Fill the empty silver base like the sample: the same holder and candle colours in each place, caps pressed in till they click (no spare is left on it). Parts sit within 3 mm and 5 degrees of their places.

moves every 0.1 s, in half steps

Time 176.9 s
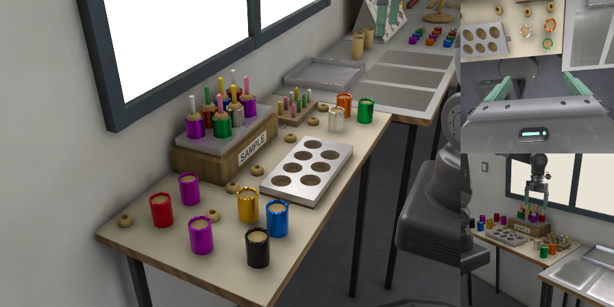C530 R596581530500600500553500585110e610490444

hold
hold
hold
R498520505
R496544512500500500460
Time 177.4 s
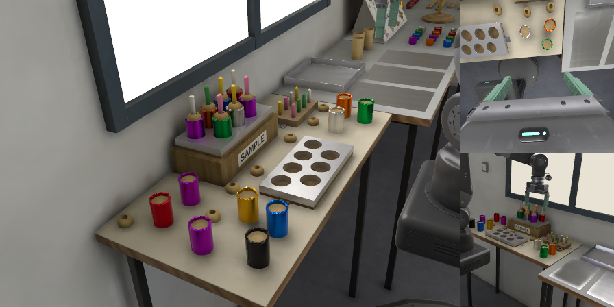C530 R595584531500600500553500585110e610490445

R495570521500500500460
R495584527500500500460
R494592530
R493596528
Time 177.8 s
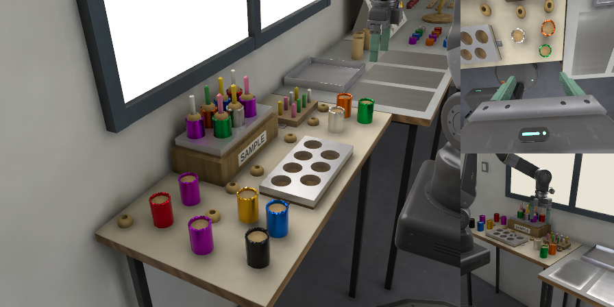C530 R594602537500600499553501585081e605493458

R493596528502500499473
R494594530
R493592528
R495588527
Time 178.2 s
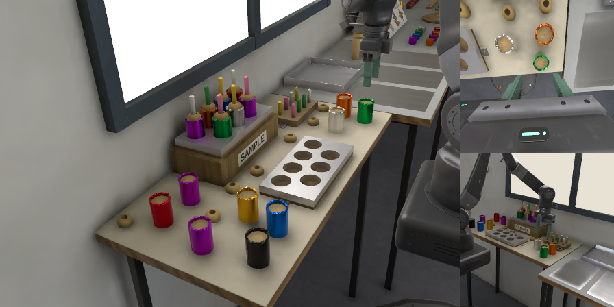C530 R593623543501600499553500585065e599499475

R495570521
R496550514
R498524505
R500506500
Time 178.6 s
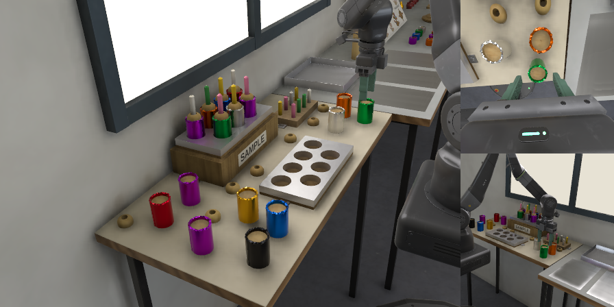C530 R592633546500600500553500585065e596504485

hold
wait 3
R501496496
hold
hold
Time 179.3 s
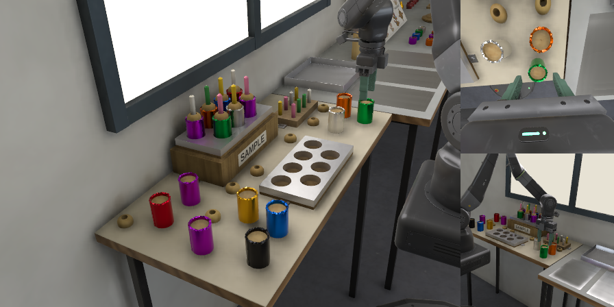C530 R592632546500600500553500585065e596504485

hold
R502522499
R502544499
R502550499
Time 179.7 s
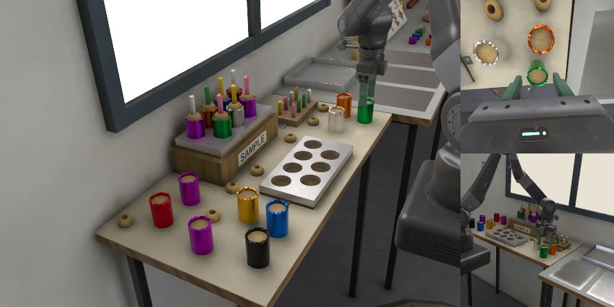C530 R593637546500600500553500585065e595506488

R501542497
R501524497
hold
hold
R499498498500500500476
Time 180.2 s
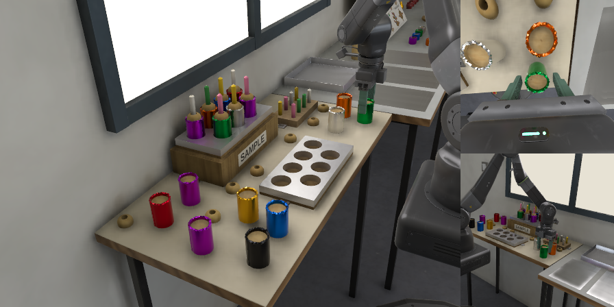C530 R593643546500600500553500585065e594509492

hold
hold
hold
hold
hold
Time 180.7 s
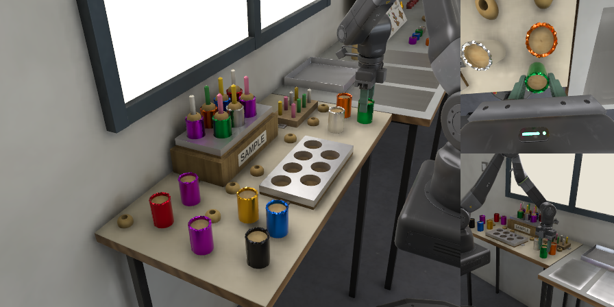C530 R593643546500600500553500585045e594509492

R501498497501500502494
hold
R499498498500500500500
hold
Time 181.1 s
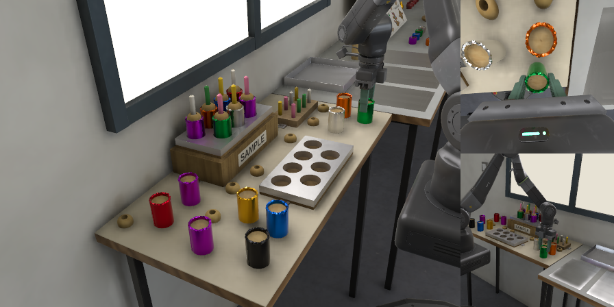C530 R593643547500600500553500585045e594509492

hold
R501476496
R497450492
R489426481
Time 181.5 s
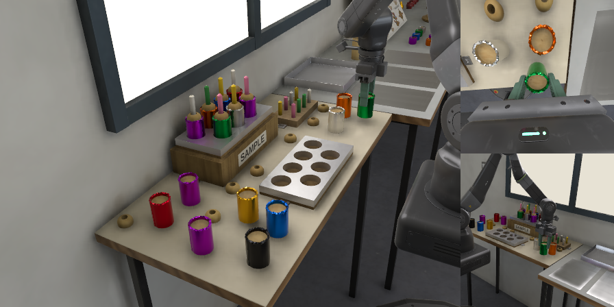C530 R592636546500600500553500585045e595507488

R478418463
R464432441
R454456423
R446480415
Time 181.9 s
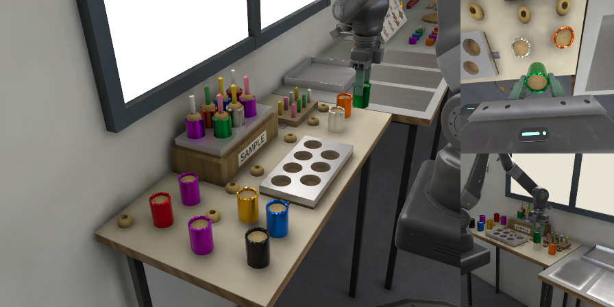C530 R584624533500600500553500585045e596498472

R445496411
R444506409
R444510409
R443510412
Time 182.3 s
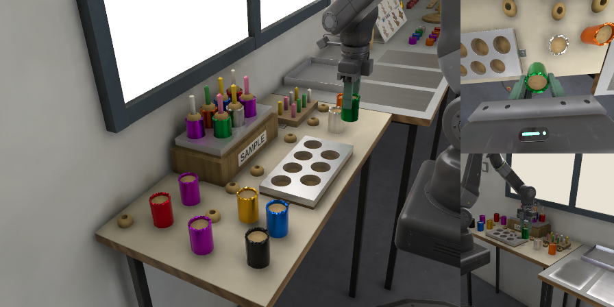C530 R571625513501600500553500585045e594495460

R443510412
R445510411
R444512409
R443510412
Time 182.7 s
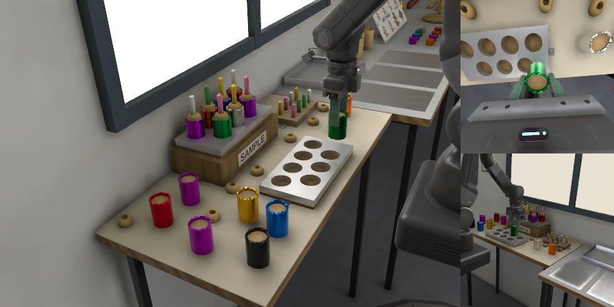C530 R559628495501600500553499585045e591493452

R443510412
R443512412
R443512412
R443512412
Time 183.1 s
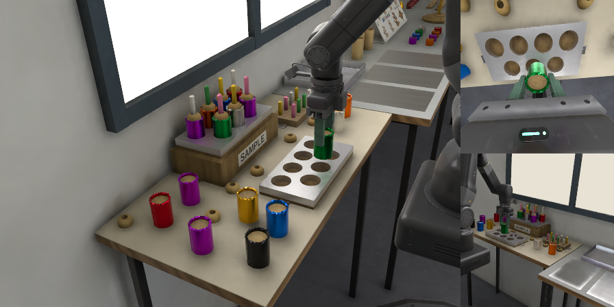C530 R547630476500600500553499585045e586493444

R446510415
R456508431
R467506450
R482504474
